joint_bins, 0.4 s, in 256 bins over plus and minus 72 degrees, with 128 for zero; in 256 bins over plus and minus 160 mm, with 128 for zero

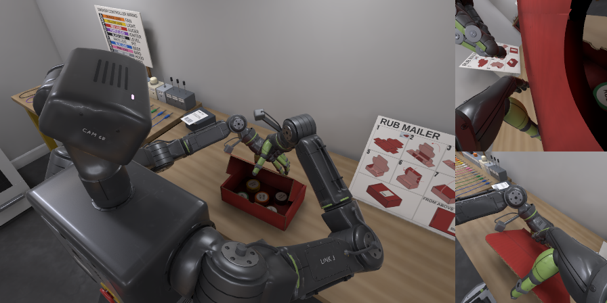R joints 59 27 -46 105 69 -87 49, 460 -16 213, -35 35 -87, 89 40 -20, 96, tips 20 -23 119, 21 106 124, 4 106 126, -13 107 122, -28 105 102. L joints 53 13 -44 65 74 -68 -60, 577 6 69, 16 -13 -98, -7 99 -14, 96, tips 11 12 123, 20 -106 124, 4 -107 125, -13 -107 121, -28 -104 102. Torso joints 427. Base. Camera -102 -349 797, 60 49 -64, 59 -80 -6

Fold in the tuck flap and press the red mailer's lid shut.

119 134 124 147 107 139 129 255 125 135 129 128 128 128 128 128 128 128 128 128 128 128 128 128 128 128 128 128 128 128 255 130 128 128 129 128 128 128 128 128 128 128 128 128 128 128 128 128 128 128
